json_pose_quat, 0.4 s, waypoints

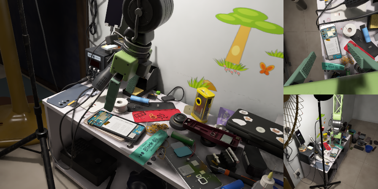R 758 -54 111, -1 24 -97, 100 1 0, 101. Camera 286 -330 436, 79 36 -50, 45 -89 8
{"arm": {"position": [0.758, -0.054, 0.111], "rotation": [0.088, -0.697, -0.707, -0.085], "gripper": 0.101}}

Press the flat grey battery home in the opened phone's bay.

{"arm": {"position": [0.758, -0.056, 0.116], "rotation": [0.089, -0.697, -0.707, -0.084], "gripper": 0.104}}
